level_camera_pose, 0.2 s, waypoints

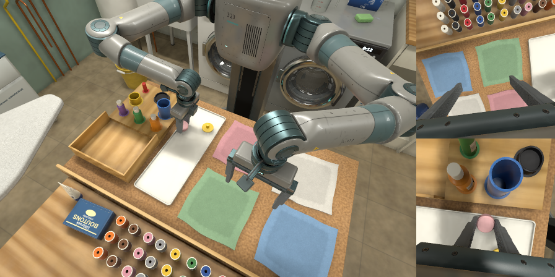R -93 760 585, -14 99 8, 49 0 87, 44. L 128 581 230, 0 100 0, -85 0 53, 128. Base. Camera 1585, 1 82 57, 100 -2 0
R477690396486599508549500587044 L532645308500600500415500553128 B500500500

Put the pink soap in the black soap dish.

R477689396491599505549500587039
